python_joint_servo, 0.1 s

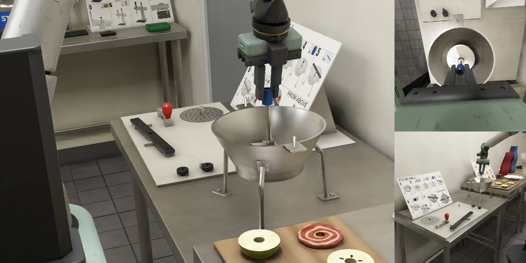R joints 53 23 -33 102 28 61 -99, 180 -482 1038, 21 0 -98, 2 -100 0, 20. Torso joints 521. Base. Camera -955 -29 1434, 90 -24 -36, -29 -96 -7
arm.servo_j([0.925, 0.405, -0.573, 1.775, 0.489, 1.056, -1.735])
arm.gripper.move(0.020)
torso.move(0.521)
base.move(0.000, 0.000, 0.000)

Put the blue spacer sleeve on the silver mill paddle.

arm.servo_j([0.923, 0.443, -0.579, 1.809, 0.534, 1.002, -1.782])
arm.gripper.move(0.000)
